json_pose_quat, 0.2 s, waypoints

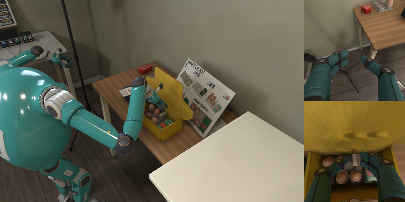R 443 -498 128, 52 -22 -82, -36 -93 3, 26, tips 0 -22 146, 12 21 147, -12 21 147. L 465 291 139, 71 -33 -62, -56 -80 -21, 26, tips 0 22 145, 12 -21 147, -12 -21 146. Base. Camera -367 -987 916, 64 44 -62, 56 -83 0
{"right": {"position": [0.443, -0.498, 0.128], "rotation": [0.066, 0.940, -0.172, 0.289], "gripper": 0.026, "thumb": [0.000, -0.022, 0.146], "index": [0.012, 0.021, 0.147], "middle": [-0.012, 0.021, 0.147]}, "left": {"position": [0.465, 0.291, 0.139], "rotation": [0.036, 0.844, -0.314, 0.432], "gripper": 0.026, "thumb": [0.000, 0.022, 0.145], "index": [0.012, -0.021, 0.147], "middle": [-0.012, -0.021, 0.146]}, "base": [0.000, 0.000, 0.000]}

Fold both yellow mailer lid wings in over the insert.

{"right": {"position": [0.440, -0.475, 0.138], "rotation": [0.053, 0.935, -0.141, 0.320], "middle": [-0.012, 0.022, 0.147]}, "left": {"position": [0.464, 0.291, 0.139], "rotation": [0.036, 0.846, -0.312, 0.431], "thumb": [0.000, 0.022, 0.146]}}
